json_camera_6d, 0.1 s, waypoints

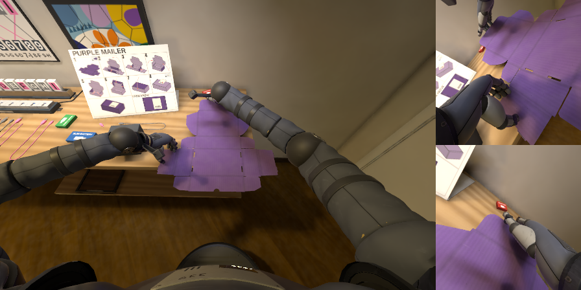R 0 -164 764, 0 51 86, 2 -86 51, 0, tips 64 95 80, 23 81 105, 5 84 111, -14 79 105, -40 123 85. L -201 40 663, 0 62 79, -47 70 -55, 50, tips 15 -13 124, 21 -77 125, 4 -78 125, -12 -80 122, -27 -81 109. Base. Head 0 52. Camera 1363, 0 -62 -79
{"right": {"position": [0.000, -0.164, 0.764], "rotation": [-1.000, -0.012, 0.010, 0.015, -0.858, 0.514], "gripper": 0.000, "thumb": [0.064, 0.095, 0.080], "index": [0.023, 0.081, 0.105], "middle": [0.005, 0.084, 0.111], "ring": [-0.014, 0.079, 0.105], "little": [-0.040, 0.123, 0.085]}, "left": {"position": [-0.201, 0.040, 0.663], "rotation": [0.885, 0.365, -0.290, -0.466, 0.695, -0.547], "gripper": 0.050, "thumb": [0.015, -0.013, 0.124], "index": [0.021, -0.077, 0.125], "middle": [0.004, -0.078, 0.125], "ring": [-0.012, -0.080, 0.122], "little": [-0.027, -0.081, 0.109]}, "base": [0.000, 0.000, 0.000], "head": [0.001, 0.908]}

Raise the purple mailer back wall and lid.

{"right": {"position": [-0.006, -0.175, 0.670], "rotation": [-1.000, -0.013, 0.009, 0.016, -0.811, 0.585], "gripper": 0.000, "thumb": [0.064, 0.096, 0.080], "index": [0.023, 0.080, 0.105], "middle": [0.005, 0.084, 0.111], "ring": [-0.014, 0.078, 0.105], "little": [-0.040, 0.122, 0.085]}, "left": {"position": [-0.203, 0.050, 0.671], "rotation": [0.887, 0.364, -0.285, -0.462, 0.689, -0.558], "gripper": 0.050, "thumb": [0.016, -0.014, 0.124], "index": [0.021, -0.082, 0.126], "middle": [0.004, -0.079, 0.125], "ring": [-0.012, -0.079, 0.122], "little": [-0.027, -0.081, 0.109]}, "base": [0.000, 0.000, 0.000], "head": [-0.001, 0.908]}
